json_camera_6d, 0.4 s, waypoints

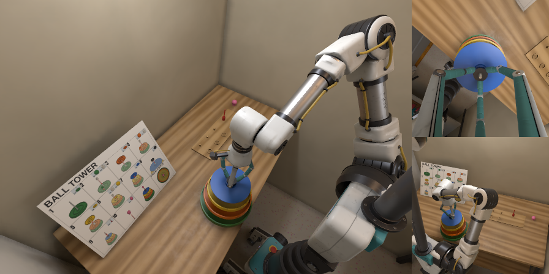R 94 157 756, -5 65 76, 33 -71 63, 29, tips 0 -20 199, 17 11 199, -19 10 199. Base. Camera 862, 5 -65 -76
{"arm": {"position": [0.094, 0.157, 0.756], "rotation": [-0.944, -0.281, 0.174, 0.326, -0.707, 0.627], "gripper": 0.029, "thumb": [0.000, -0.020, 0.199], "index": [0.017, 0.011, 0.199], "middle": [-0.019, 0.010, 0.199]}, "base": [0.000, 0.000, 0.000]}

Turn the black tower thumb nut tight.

{"arm": {"position": [0.094, 0.156, 0.756], "rotation": [-0.957, -0.250, 0.147, 0.285, -0.718, 0.635], "gripper": 0.031, "thumb": [0.000, -0.021, 0.199], "index": [0.019, 0.012, 0.199], "middle": [-0.020, 0.011, 0.199]}, "base": [0.000, 0.000, 0.000]}
